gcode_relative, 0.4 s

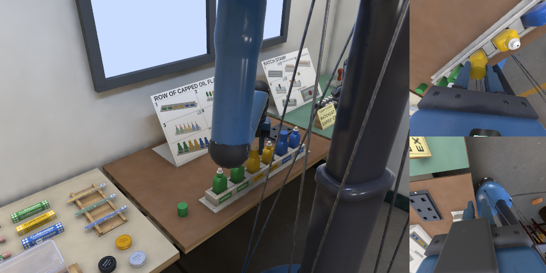R 300 -370 147, 0 0 -100, -92 -40 0, 19. L 251 64 128, 0 -1 -100, -47 -88 0, 34. Base. Camera -557 542 710, 82 -30 -49, -35 -94 -2

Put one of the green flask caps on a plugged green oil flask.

T2 G91 G1 X0.2 Y-0.7 Z2.7 A0.0 B0.0 C0.0 S42.8
